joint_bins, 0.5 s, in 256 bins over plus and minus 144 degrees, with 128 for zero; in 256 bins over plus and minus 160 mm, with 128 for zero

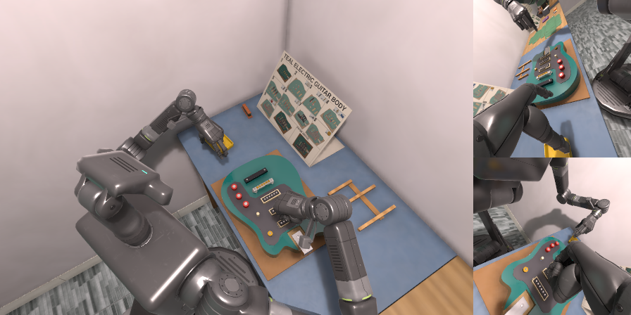R joints 47 61 -36 123 107 -82 -42, 315 -182 1023, 0 6 -100, -11 99 6, 0, tips 21 44 80, 17 48 125, 6 43 75, -10 40 66, -22 39 60. L joints 34 41 -18 105 86 -100 -51, 401 220 957, 0 0 -100, 0 100 0, 96, tips 15 12 123, 23 -102 126, 7 -106 126, -10 -40 66, -21 -39 59. Torso joints 330. Base. Camera 19 -339 1890, 37 41 -84, 65 -76 -9

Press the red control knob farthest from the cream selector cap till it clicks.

118 144 134 125 137 130 113 0 128 128 128 128 128 128 128 128 128 128 128 128 128 128 128 128 128 128 128 128 128 128 255 128 128 128 128 128 128 128 128 128 128 128 128 128 128 128 128 128 128 128
